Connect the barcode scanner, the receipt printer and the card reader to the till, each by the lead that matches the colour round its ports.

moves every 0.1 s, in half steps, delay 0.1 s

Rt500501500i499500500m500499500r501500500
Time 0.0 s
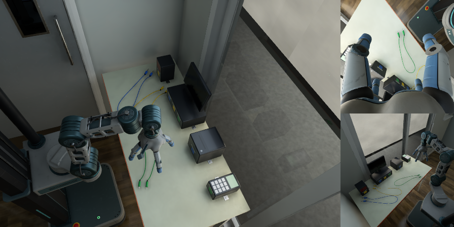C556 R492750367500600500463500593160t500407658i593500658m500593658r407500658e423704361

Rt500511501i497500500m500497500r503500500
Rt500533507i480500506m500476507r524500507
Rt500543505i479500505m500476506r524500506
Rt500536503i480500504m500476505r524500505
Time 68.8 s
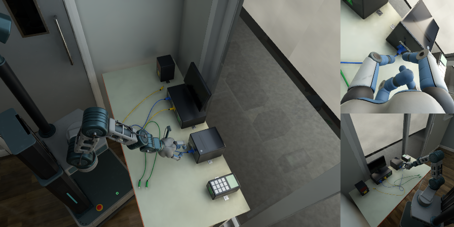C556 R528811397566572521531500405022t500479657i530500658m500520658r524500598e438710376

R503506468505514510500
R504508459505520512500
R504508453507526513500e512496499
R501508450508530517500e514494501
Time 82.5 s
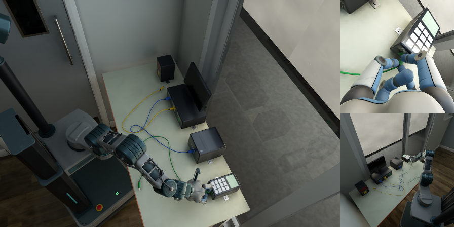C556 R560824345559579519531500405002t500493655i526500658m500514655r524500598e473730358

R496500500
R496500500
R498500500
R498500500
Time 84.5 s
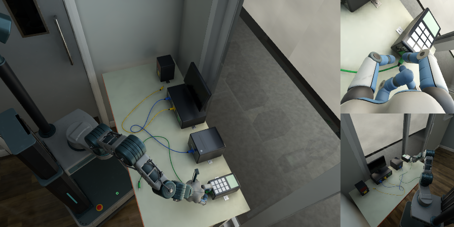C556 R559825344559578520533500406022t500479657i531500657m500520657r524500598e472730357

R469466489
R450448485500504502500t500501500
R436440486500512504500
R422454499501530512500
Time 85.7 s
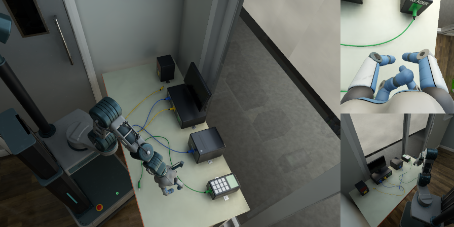C556 R517812349536593489459505409021t500480657i531500657m500520657r524500598e446706387

R414500522514560521500
R414500522518560518500
R413500520520560518500
R413500520520562516500
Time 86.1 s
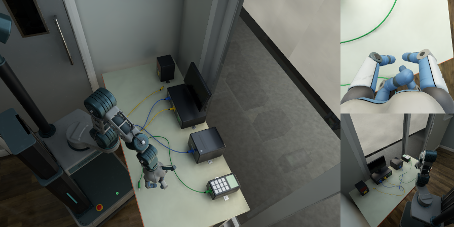C556 R498811353517598488424505436021t500480657i531500657m500520657r524500598e440704396

R413500518519562514500
R417508520521558514500
R429518519519552514500
R463532513513534509500
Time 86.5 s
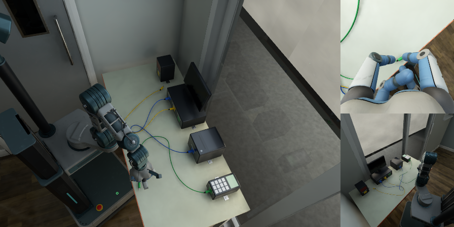C556 R479812358504600498403503475021t500480657i531500657m500520657r524500598e436704399

R493540509
R505530506
R504510502500500502500
hold
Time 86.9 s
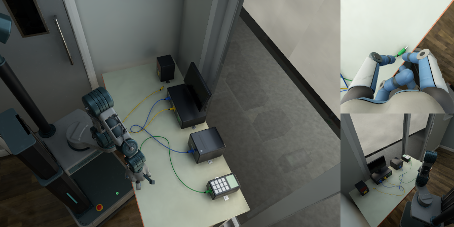C556 R475819360500600504401500490021t500480657i531500657m500520657r524500598e439704396

hold
R500500500i514500500
hold
hold
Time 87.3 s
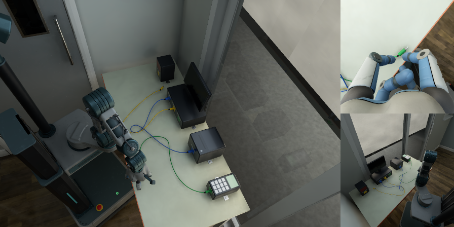C556 R475819360499600504401500490021t500480657i533500657m500520657r524500598e439704396

hold
hold
hold
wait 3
R498522500
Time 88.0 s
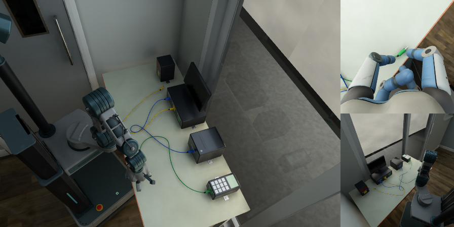C556 R475819360499600504401500490021t500480657i545500657m500520657r524500598e439704396

R498542500
R500546500e534508479
R500536500e533508487
R500526502e523506492
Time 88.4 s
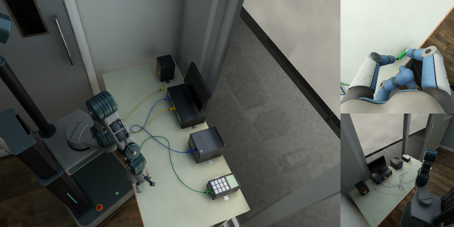C556 R475826360499600504401500490021t500480657i545500657m500520657r524500598e444705392

R500520500e515506493
Re508504497
Ri501500501
R500500500
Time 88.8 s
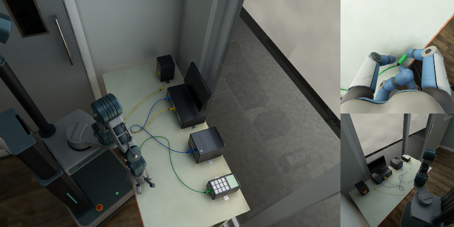C556 R475830360499600504401500490021t500480657i545500657m500520657r524500598e448707390

hold
hold
Rt500505500m500497500
Rt500506500m500493497
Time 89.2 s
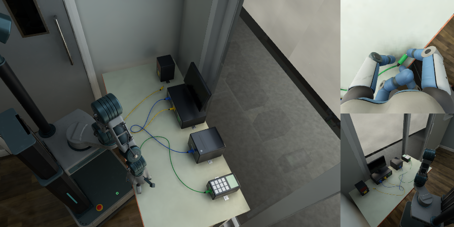C556 R475830360499600503401500490021t500480657i546500658m500520657r524500598e448707390

Rt500506499i499500499m500493497
Rt500508498m500493497
Rt500509497m500493496
Rt500508497m500493497
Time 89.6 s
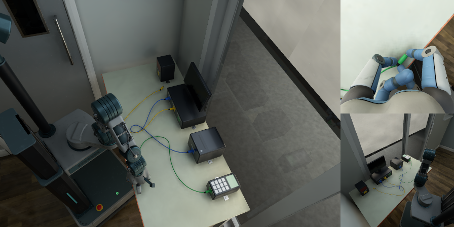C556 R475830360499600503401500490005t500489656i545500657m500513654r524500598e448707390

Rt500509495m500493496
Rt500509495
hold
hold
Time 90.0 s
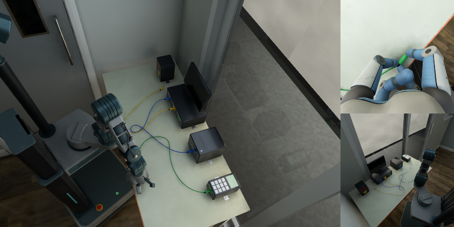C556 R475830360499600504401500490003t500492656i545500657m500513654r524500598e448707390

R500480500t500508496m500492496
R500460500e481492538
R498452502e480492546
R500458502e486494540
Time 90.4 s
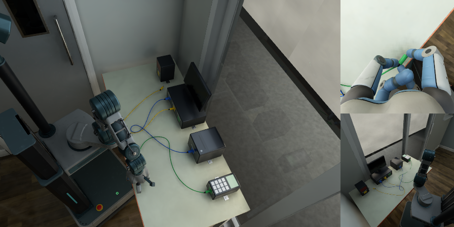C556 R475825360500600503401500490003t500492656i545500657m500514654r524500598e446706394

R500474500
R500490498t500507496
hold
hold
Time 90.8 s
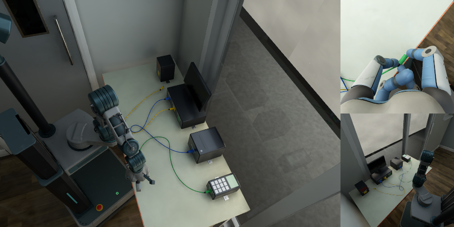C556 R475820360500600503401500490003t500492656i545500657m500514654r524500598e443705399

Ri488500501
hold
Ri488500501
Ri488500500
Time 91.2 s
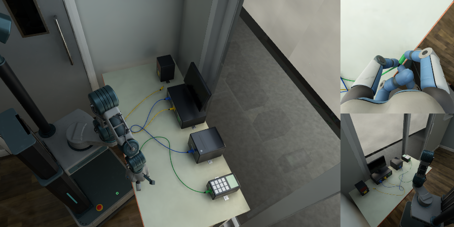C556 R475820360499600504401500490003t500492656i536500658m500514654r524500598e444705399

Ri488500499
Ri487500498
Ri487500497
hold
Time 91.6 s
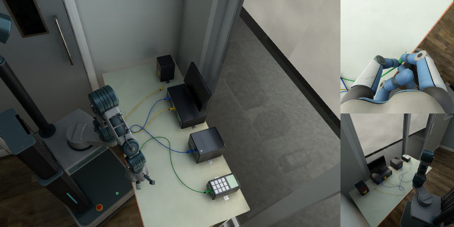C556 R475820360499600504401500490002t500492655i525500658m500514655r524500598e444705399

hold
hold
hold
R503478508498496498500
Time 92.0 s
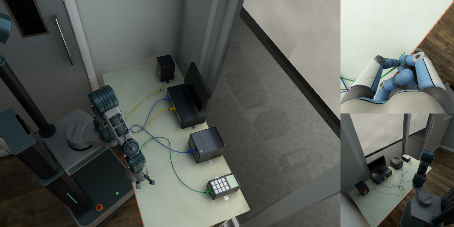C556 R475820360499600504401500490002t500493655i520500657m500514655r524500598e444705399

R506460520496488496500
R515468553487472493500e471494581
R526488584481454490500e472498605
R532500605477444486500e466500612
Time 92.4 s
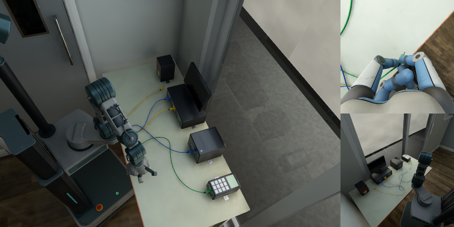C556 R477815367503600497403503475002t500493655i520500657m500514655r524500598e439704409

R530504608474442484500e460500604
R530504604476442484500e459500594
R532504605476442484500e460500584
R532504607478442482500e458500570
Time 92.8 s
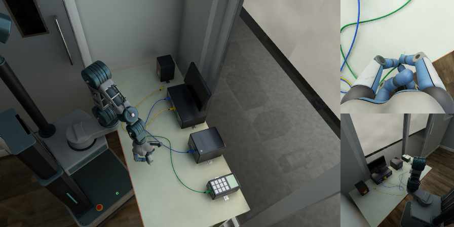C556 R485815389518597484423505437002t500493655i520500657m500514655r524500598e432704431

R532504605482442480500e459502556
R532506605486442477500
R530506606488442475500
R530506604491442473500
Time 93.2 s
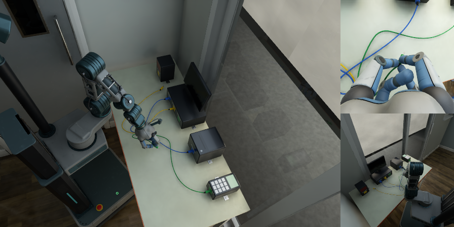C556 R492816411540590484457503410002t500493655i520500657m500514655r524500598e424704443

R530506604495442470500
R532504602495442470500e499516494
R533506599495442472500e507522487
R535512595498448474500e520532482
